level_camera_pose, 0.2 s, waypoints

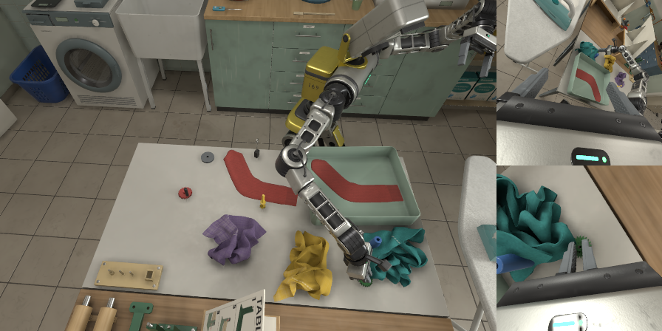R 378 998 306, 45 87 -21, -41 0 -91, 12. L 770 633 897, -24 57 -78, -90 -43 -4, 110. Base. Camera 1835, -1 80 60, 100 1 0
R595749326545587479459500409012 L692658474476557422410457496110 B500500500

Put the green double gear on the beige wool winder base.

R594747327545587479459500409000
